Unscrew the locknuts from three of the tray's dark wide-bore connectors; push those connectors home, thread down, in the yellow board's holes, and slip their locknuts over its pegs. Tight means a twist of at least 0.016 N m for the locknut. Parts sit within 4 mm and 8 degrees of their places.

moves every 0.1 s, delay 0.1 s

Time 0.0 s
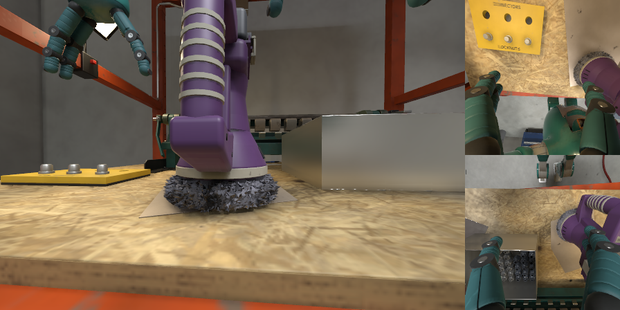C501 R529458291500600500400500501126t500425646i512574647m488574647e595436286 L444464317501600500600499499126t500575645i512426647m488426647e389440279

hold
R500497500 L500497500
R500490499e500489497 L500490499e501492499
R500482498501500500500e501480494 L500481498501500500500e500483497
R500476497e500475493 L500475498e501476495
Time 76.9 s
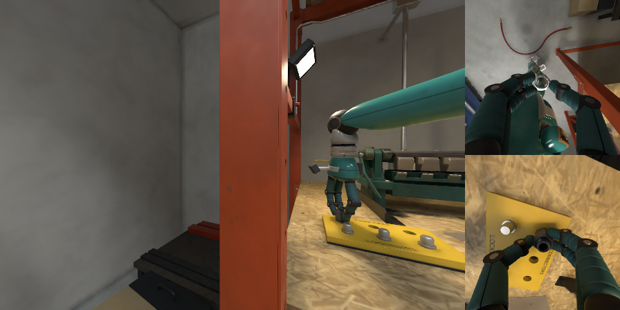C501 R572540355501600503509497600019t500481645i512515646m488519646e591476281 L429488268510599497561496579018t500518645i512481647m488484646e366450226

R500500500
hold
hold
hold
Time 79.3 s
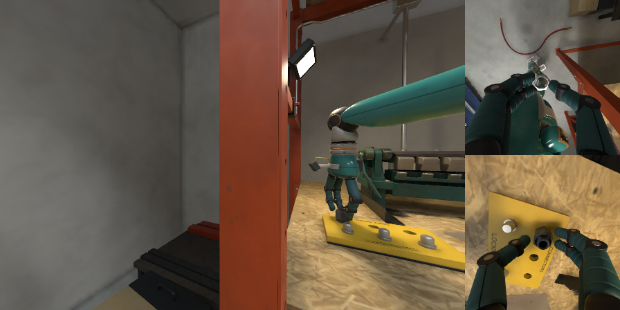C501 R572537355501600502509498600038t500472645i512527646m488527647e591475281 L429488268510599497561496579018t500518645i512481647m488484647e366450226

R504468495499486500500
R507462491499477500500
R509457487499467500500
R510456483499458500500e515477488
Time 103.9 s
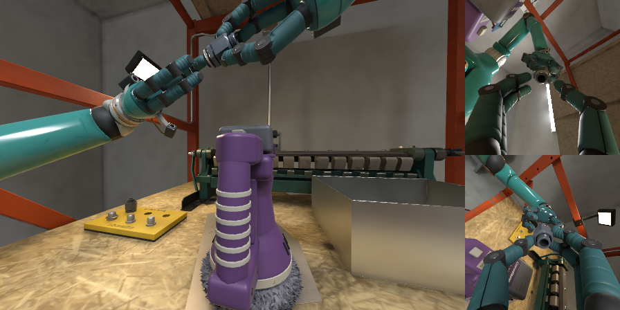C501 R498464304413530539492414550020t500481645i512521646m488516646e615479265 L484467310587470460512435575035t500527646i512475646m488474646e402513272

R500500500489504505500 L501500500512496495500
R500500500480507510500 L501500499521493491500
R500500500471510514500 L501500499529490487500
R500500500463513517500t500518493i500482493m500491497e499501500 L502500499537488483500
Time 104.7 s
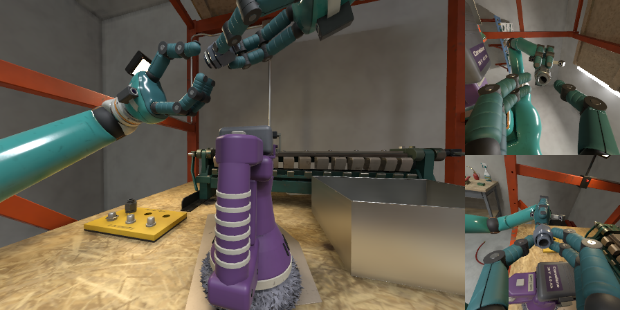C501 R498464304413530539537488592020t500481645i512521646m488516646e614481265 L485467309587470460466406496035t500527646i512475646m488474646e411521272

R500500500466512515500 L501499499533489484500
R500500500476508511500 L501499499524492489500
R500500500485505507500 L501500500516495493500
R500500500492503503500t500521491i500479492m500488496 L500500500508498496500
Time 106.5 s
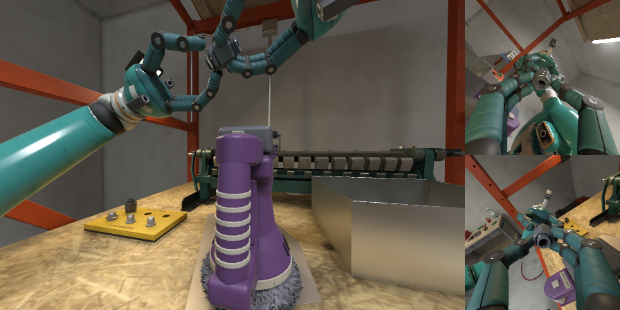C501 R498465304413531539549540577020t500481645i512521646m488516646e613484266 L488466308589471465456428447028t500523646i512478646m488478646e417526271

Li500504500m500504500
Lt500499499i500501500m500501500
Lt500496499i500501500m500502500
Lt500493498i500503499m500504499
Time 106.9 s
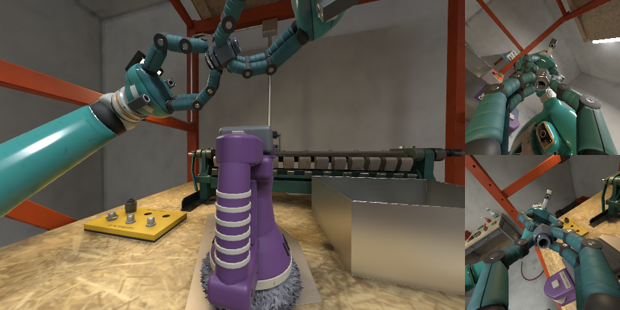C501 R498465304413531539549540577020t500481645i512521646m488516646e613484266 L488466308589471465456428447022t500520646i512481646m488481647e417526271

R500500500502499500500 L500500500498500501500t500491497i500505498m500506498
R500500500511496496500 L500500500489503505500
R500500500522493491500e503496497 L500500500478507509500t500491497i500506498m500507498
R500500500535488486500 L500499501465511514500
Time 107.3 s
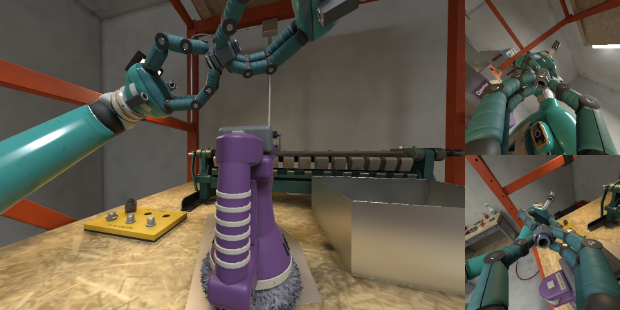C501 R499465304413530539547528583020t500481645i512521647m488516646e613484266 L488466308589472465458420457019t500518645i512482646m488482646e416526271

R501501501545484481500 L501500501455515519500
R501502502549483480500t500518493i500482493 L501501501451516520500
R500500502551483480500t500520491i500480492m500490497 L501500501450516520500
R500500502551483480500t500522490i500478491m500488496 L501500501449516521500t500494498i500502500m500505499e481481502
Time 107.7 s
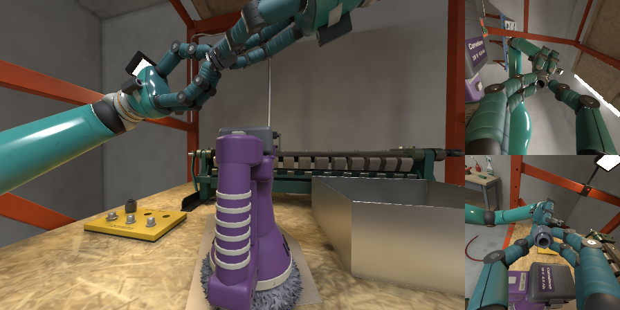C501 R499465305412528538524457587020t500481645i512521647m488516646e615483264 L489466309589472463481406527018t500518645i512483645m488482646e409520272

R500499503550483480500t500524489i500477490m500487495 L501500500449516520500t500495499i500501501m500504499
R500499503551483479500t500523489 L501501500450516520500
R500498502551483479500 L502501500449517521500
R499498502551483480500e499497500 L502501500449517521500
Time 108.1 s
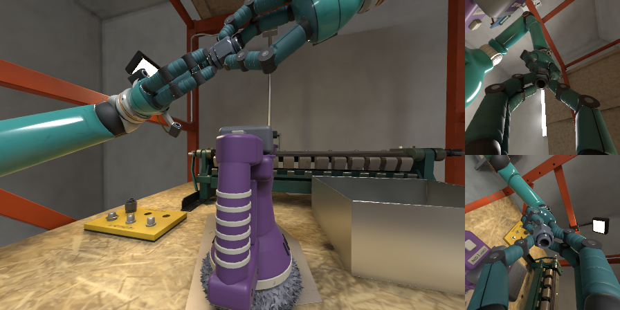C501 R499465305410527536485406531020t500481644i512521646m488516646e616482264 L489466309588471462521452585018t500518646i512483646m488483646e402512272

R499498502551483480500 L502501499450516520500
R499498501550483480500 L501500499450516520500
R498499501550483479500 L501501499449517520500i500502499m500503499
R498498501551483479500 L501500498450517520500t500496498
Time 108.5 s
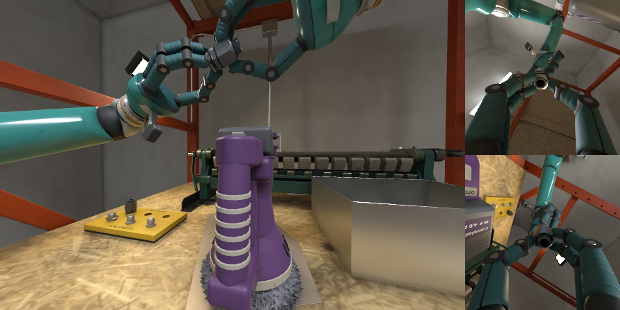C501 R499464306410528533459422453020t500482644i512521646m488516646e615482264 L489467309588469463547533582017t500517645i512482646m488483646e397505272

R498498500551483479500 L502500497450516520500
R498499499551483479500 L502500497450517521500
R498499499551483479500e498496503 L501500497449517521500
R498500499550483480500 L501499498450517520500
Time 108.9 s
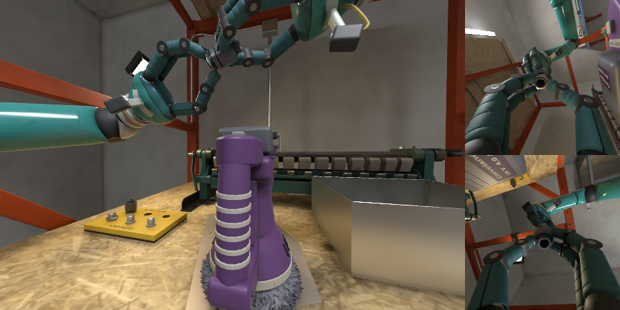C501 R499463305410531532464493407020t500482644i512521646m488516646e614482266 L489467309588468464540589520016t500516644i512483646m488484646e393496272

R498500499551483479500 L501499497449517520500i500503499
R498500498551483479500 L501498497449517520500i500502500e494475499
R498501498549484480500 L501498497452516519500
R499502499540487484500 L501498498461513516500
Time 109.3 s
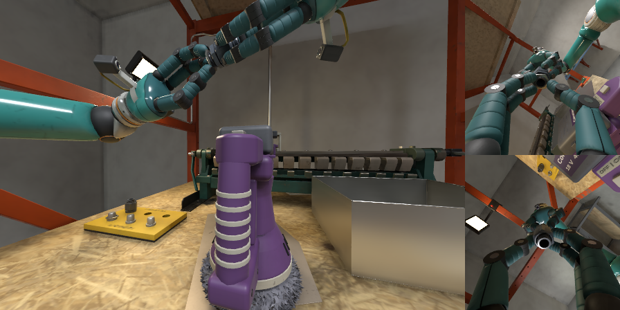C501 R498463305412533533493561421020t500482644i512521646m488516646e613481267 L489467309588468466512586450015t500515644i512483646m488484646e390486271

R499501499529490488500 L501498498472510512500
R499501500515495494500 L501499498485505506500
Lt500497499
hold
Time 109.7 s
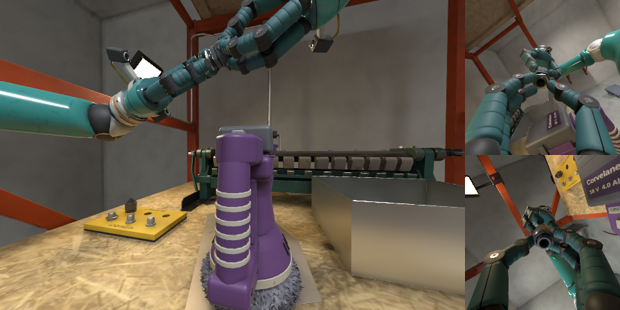C501 R498463304413533535516588456020t500482644i512521646m488516646e613481267 L489467308589469466489556418015t500515644i512483646m488484646e389481271

R499501500
Lm500502500
L502499499t500501500i500500499m500499500
Lt500507501i500495500m500494501
Lt500511502i500492501m500490501
Lt500512502i500492501
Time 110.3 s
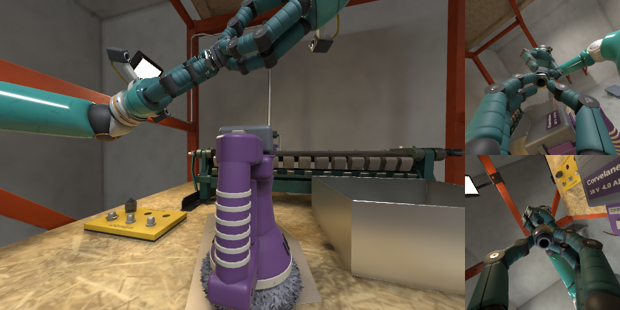C501 R498463304412533535516589456020t500482644i512521646m488516646e613481267 L489467309589469467488555417016t500516644i512482646m488484646e389481271

Rt500517493i500480492m500491497 Lt500509501
Rt500515494i500482493m500493498 Lt500504500i500498500
Lt500501500
Lt500499500
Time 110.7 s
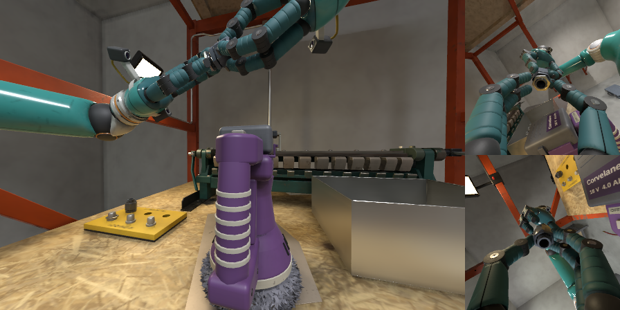C501 R498463304413533535516588456020t500481644i512521646m488516646e613481267 L489467308589469466488556418036t500528646i512475647m488475647e389481271

hold
R500500500498501500500 L500500500502500499500
R500500500489504504500 L501500500511497496500
R500500501478507509500e501498498 L501500500522493491500
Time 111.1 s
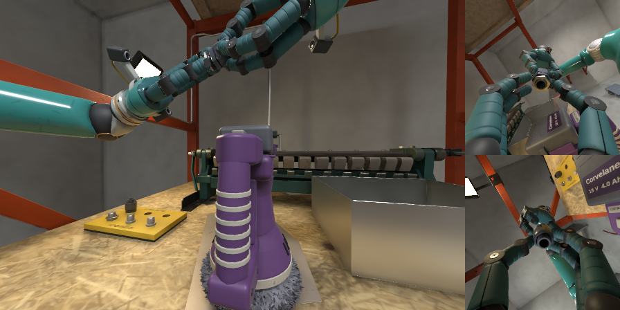C501 R498463304413534535515588455020t500481645i512521646m488516646e613480267 L489467308589469466489557419035t500527646i512475647m488475647e389481271

R501499502465511515500 L500501501535489486500
R501499502455515519500t500517493i500481493m500491497 L500501501545485482500
R501501502451517520500t500519492i500479492m500489496 L501501502549484480500
R500500502450517520500t500522490i500477490m500487495 L501499501551484479500
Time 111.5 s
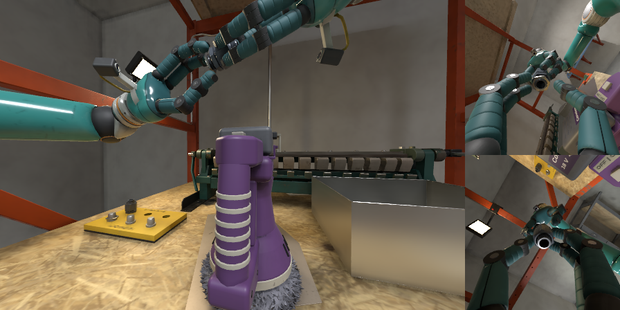C501 R498464305411532533485547413020t500481644i512521646m488516646e613481266 L489467309588468465519592465035t500527646i512475647m488475647e390487272

R501500501449517521500t500523489i500476490m500486495 L501499501551484479500
R501501501450517521500e504500497 L500500501550483480500
R501502501450517520500 L500499501550483480500
R501502500449517521500 L501499500551484480500
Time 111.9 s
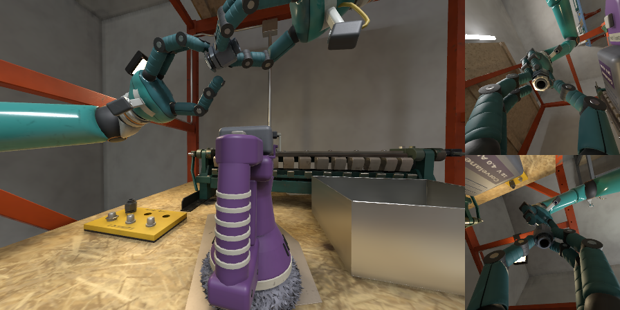C501 R499464306410530533458467415020t500482644i512521646m488516646e614482266 L489467309588469464546577545035t500527646i512475647m488475647e393496272

R501501500450517521500 L500499500551484480500
R501502500450517521500 L500499501550484479500
R500502499450516521500e503498497 L500499500550484479500
R500502499449516521500 L500499500550484480500e510515500
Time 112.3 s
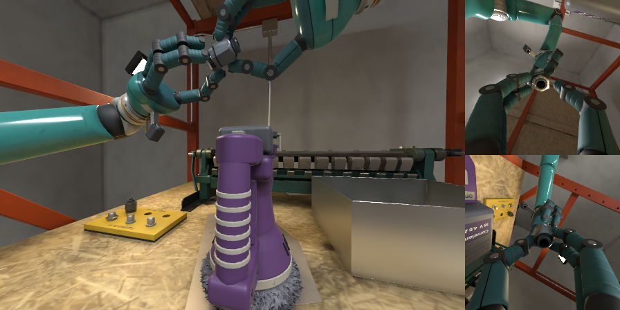C501 R499464306410527534461414467020t500482644i512521646m488516646e615483265 L489466309587470462544516588035t500527646i512475647m488475647e397505273

R500501499449517521500 L500499499551484480500
R500501498449517520500 L500499499551484479500
R499502498449517520500 L500500499550484479500
R499501498449517521500 L500499499550484479500
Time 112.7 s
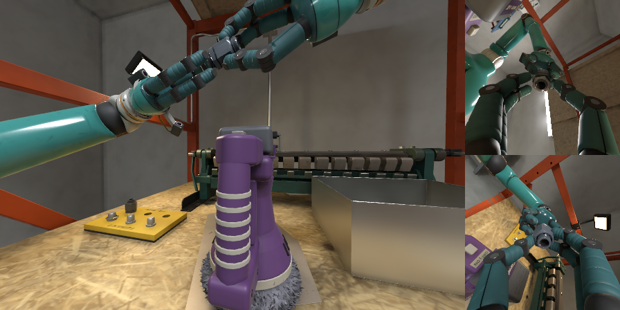C501 R499465305411527537497416554020t500482644i512521646m488516646e616482264 L489466309588471462508431572035t500527646i512475647m488475647e403513273

R499499498450517521500 L500499499550484480500
R500499499449517521500 L500500499550483480500
R499499499449517521500 L500500498551484479500
R499500499451517520500 L500500498549485480500t500496500i500504500m500504500
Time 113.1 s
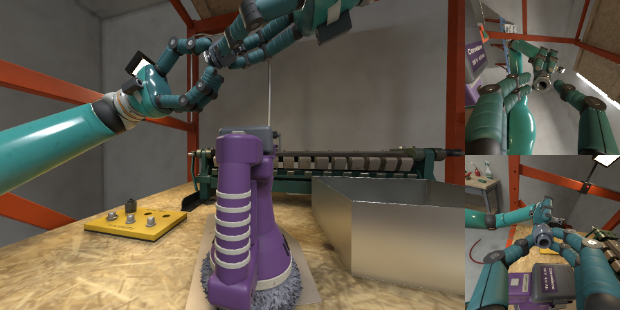C501 R499465305412528539535482592020t500482644i512521646m488516646e615483265 L489466309589472464471404501035t500527646i512475647m488475647e409520272

R499499499461514516500 L500500499540487484500t500495500i500505500m500505500
R499499499472510512500 L500500500529491488500t500495500i500505500m500505500
R499499499484505507500e500498500 L500501500515495494500t500495500i500505500m500505500
R500500500t500520491i500478491m500489496 L500500500t500495500i500505500m500505500
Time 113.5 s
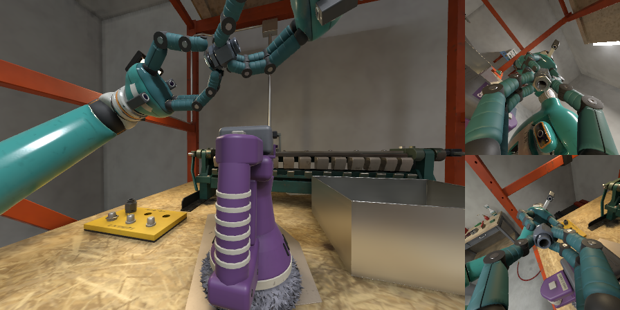C501 R498465304413530539549538579020t500482644i512521646m488516646e613484266 L489466308589472465456427448026t500522646i512479647m488479647e416525271

Rt500515494i500482493m500493498 Lt500497499i500502499m500503499
R500500500502499499500 L500500500498501500500t500494498i500504499m500504499
R500500500511497495500 L500500500489504504500t500492497i500506498m500505498
R501501501522493491500 L500500500478507509500
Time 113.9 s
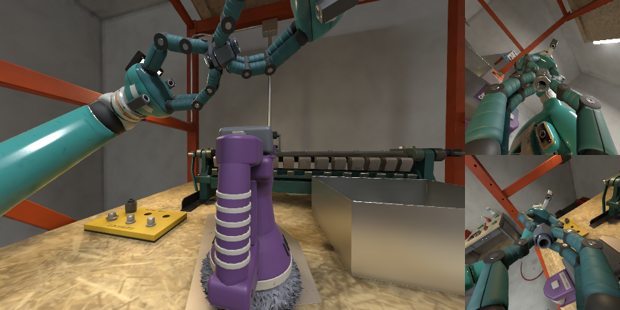C501 R498465304413530539548537579020t500481645i512521646m488516646e613483266 L489466308589471465456426449020t500519645i512481646m488483646e416526271

R501501501535488486500 L500499501465511514500t500492497i500507498m500505498
R501501501546484481500t500517493i500481493m500491497 L500500501454515519500i500508498
R501501501549483480500t500519492i500479492m500489496 L500500501450516520500
R501500502550483480500t500522490i500477490m500487495 L500500502449516520500
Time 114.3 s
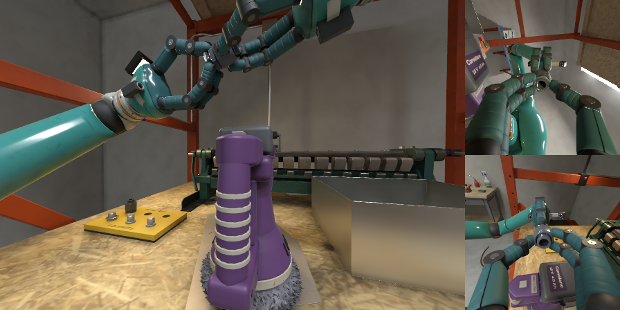C501 R498465305412528539536486592020t500481645i512521646m488516646e615483265 L489466308589472464469405497019t500518645i512481646m488484646e411522272

R501500502551483479500t500523489i500476490m500486495 L500500502449516521500
R500499501550483479500 L500501501450516521500
R500499501551483479500 L500501501449516520500
R500499501552482479500 L500501501449517520500e485480501
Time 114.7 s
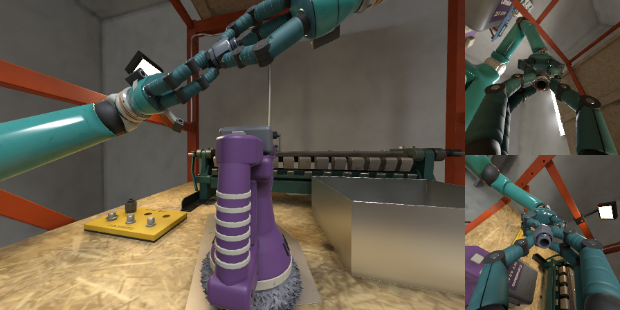C501 R499465305411527537500419559020t500482644i512521646m488516646e616482264 L489466309588472463506428569019t500518645i512482647m488484646e404515272

R500498502550483480500 L500502501450516520500
R500497501550483480500 L500501501450516521500
R500497500551483479500e499497501 L500501500450517521500
R499497500551483479500 L500502500450516520500
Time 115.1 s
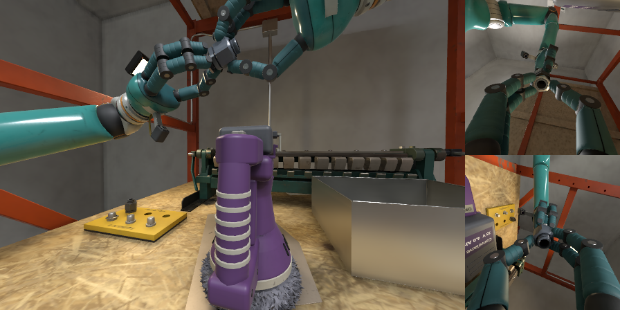C501 R499464306410527534462412472020t500482644i512521646m488516646e615482264 L489466309587470462543513589019t500518645i512482647m488483646e398506272

R499498500550483480500 L500502500450516520500
R499498500551482480500 L499502500449517521500
R499498499551483479500 L499501499450516521500
R500498498551484479500 L500501499450516520500
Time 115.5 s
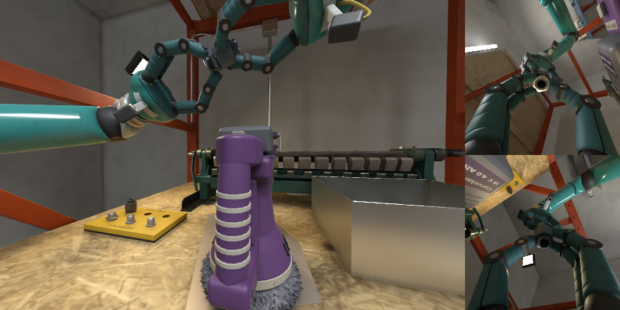C501 R498464306410530532460472413020t500482644i512521646m488516646e614482266 L489467309587468463545580539019t500518645i512482647m488484646e394498272

R500499498551483479500e499495501 L500501499449516520500
R499500499551483479500 L499500499449517521500
R499499499551483480500 L499500499450517521500
R500500498549483480500 L499500498451516520500
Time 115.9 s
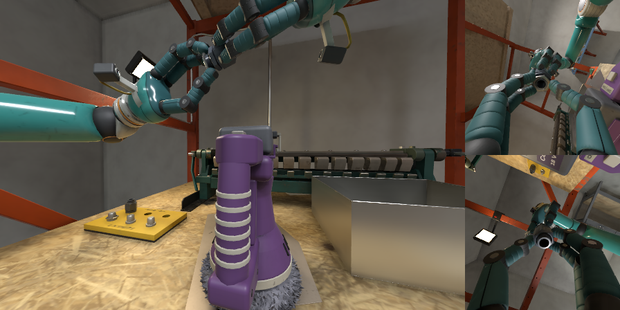C501 R498463305412533533487552416020t500482644i512521646m488516646e613481267 L489467309588468465517590460019t500518645i512482647m488484646e390489272

R500501498540487483500 L499500498460513516500
R500500499529491488500 L499499499472509511500
R500500500515495494500 L500499500485505506500
Rt500517493i500480492m500491496 L500500500
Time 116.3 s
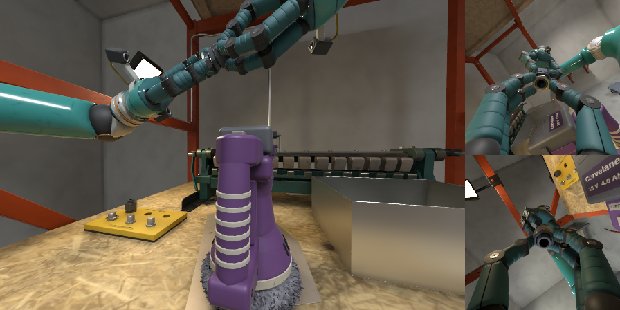C501 R498463304413533535515588455020t500482644i512521646m488516646e613480267 L489467308589469466489557419019t500518645i512482647m488484646e389482271

Rt500515494i500482493m500493497
R500500500500500500500
hold
Lt500495499i500507498m500503500
Lt500498499i500502499m500501500
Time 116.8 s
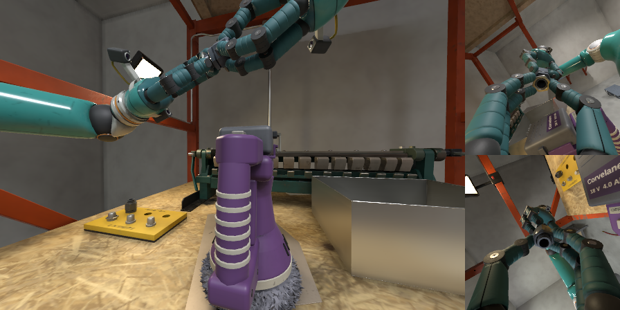C501 R498463304413533535516588456020t500481644i512521646m488516646e613480267 L489467308589469466488556418019t500518645i512482647m488484646e389482271

Lt500501500i500499500m500499500
Lt500502500i500498500m500498500
Lt500503500i500497500m500496500
Lt500504500i500496500m500495500
Lt500505500i500495500m500493500
Lt500504500
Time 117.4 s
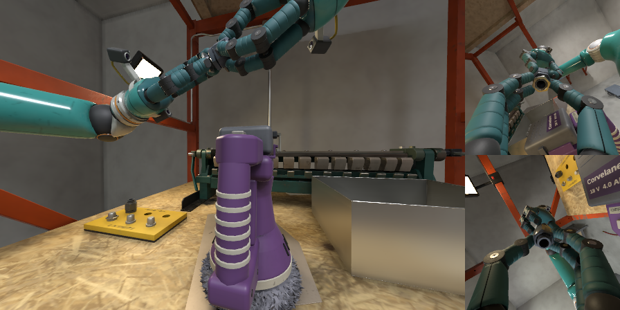C501 R498463304413533535516588456020t500481644i512521646m488516646e613481267 L489467308589469466488556418027t500523645i512478647m488479646e389482271

Lt500503500
hold
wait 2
R500500500498501501500 L500500500501499500500
R501500501489504504500 L500500500510497496500
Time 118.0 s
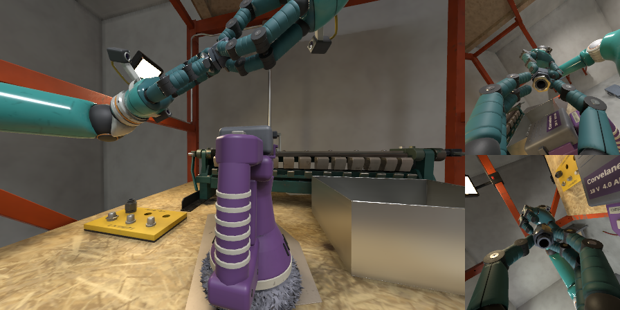C501 R498463304413533535516588456020t500481644i512521646m488516646e613480267 L489467308589469466488556418034t500526645i512475647m488475646e389482271

R501500501478507509500 L500501500522493491500
R500500501465512515500e501500499 L501501501535489486500e502511501
R500499502455515519500t500516493i500481492m500491497 L501501501546485482500
R501499502451516520500t500519492i500479491m500489496 L501500501550484480500
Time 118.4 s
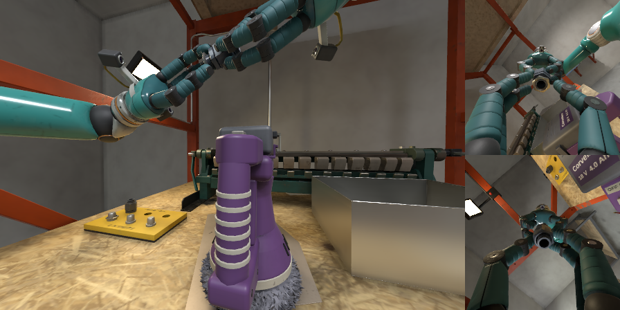C501 R498463305412533534498570428020t500481644i512521646m488516646e613481267 L489467308588468465505580440034t500526645i512475647m488475646e389485272

R501501502449517520500t500521490i500477490m500487495 L501500501550484480500
R501501502450517520500t500523490i500476490m500486495e503500497 L500499501550484480500
R501501501451517521500 L500500502550484479500
R501501501449517521500m500487495 L500500501551483479500
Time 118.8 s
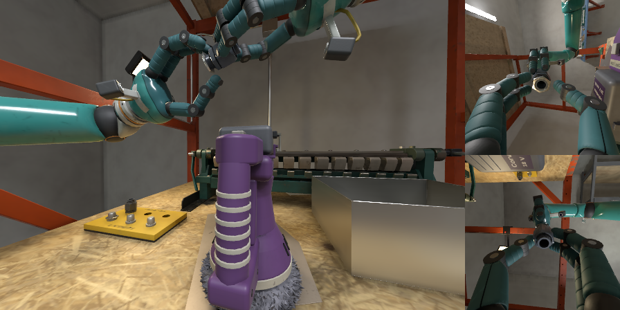C501 R498463306411531532465498406020t500481644i512521646m488516646e613482266 L489467309588468464539591515034t500526645i512475647m488475646e392494272

R501502501450516520500 L500499501550483480500
R500502500450517520500 L500498500550484480500
R500502499449517521500e504498496 L500499500551484480500
R501501499449517521500 L500499500551484480500
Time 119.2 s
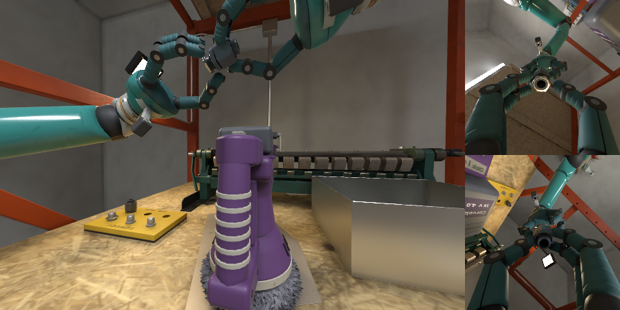C501 R498464306410528533458425449020t500482644i512521646m488516646e615482265 L489467309588469463547537580034t500526645i512475647m488475646e396503272

R501501499449517521500 L500499500551484479500
R500502499450517521500 L500499499550484479500
R499502499449517521500 L500499499550484479500
R499501498449517521500 L500499499551484480500
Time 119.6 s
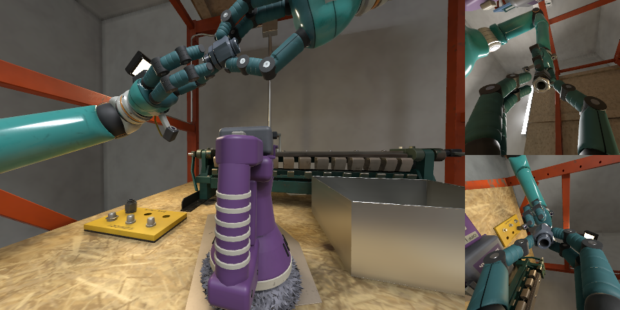C501 R499465306410526536483405527020t500482644i512521646m488516646e616482264 L489466309588471462523456587034t500526645i512475647m488475646e401511272

R500501498449517520500 L500499499551484480500
R500500498449517521500 L500500499550484479500
R499499498449517521500e498500503 L500500499550484479500
R499499498450517521500 L500500499550484479500
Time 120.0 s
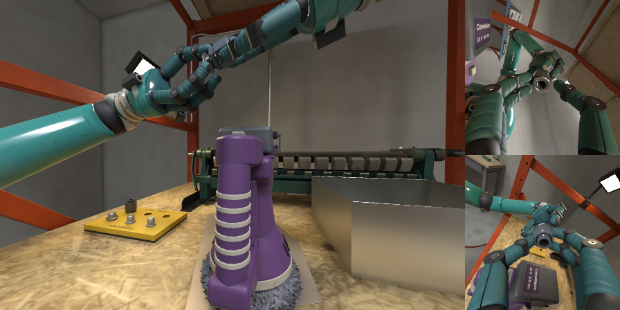C501 R499465305412527538523453585020t500482644i512521646m488516646e615483264 L489466309589472463483406531034t500526645i512475647m488475646e408519272

R499499499452516520500 L500500498548484480500t500496500i500505499m500503500
R499499499461513516500 L500500498539487484500m500504500
R499499499472510511500 L500501500528491489500t500496500i500505500
R499499500485505506500 L500500500515495494500t500496500i500504500m500504500
